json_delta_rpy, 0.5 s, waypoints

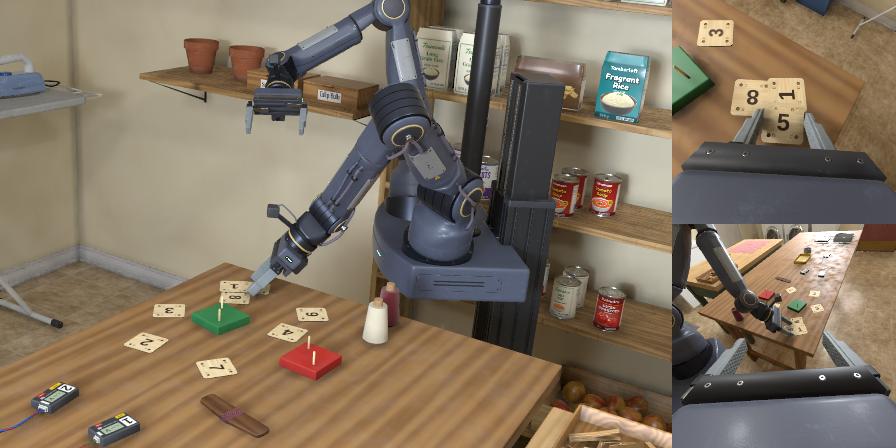R 431 -23 288, 6 89 -46, 99 -9 -5, 110. L 462 239 16, 65 -6 -75, -10 -100 0, 60. Camera 469 1885 738, -10 -94 -33, -99 8 7

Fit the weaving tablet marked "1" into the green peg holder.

{"right": {"position": {"x": -0.1, "y": 0.3, "z": 0.0}}, "left": {"position": {"x": -36.3, "y": 22.9, "z": 12.0}, "rotation": {"roll": 0.1, "pitch": 0.3, "yaw": 0.0}, "grip": 0.52}}
